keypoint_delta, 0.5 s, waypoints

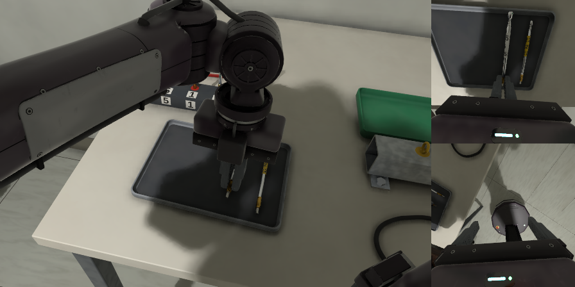R 127 256 12, 0 100 0, 42 0 -91, 110. L 37 400 293, -3 99 -10, 96 0 -29, 6. Camera 441, 2 74 67, 100 -3 0

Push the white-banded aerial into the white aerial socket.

R500500500 L426473525531476629541477624
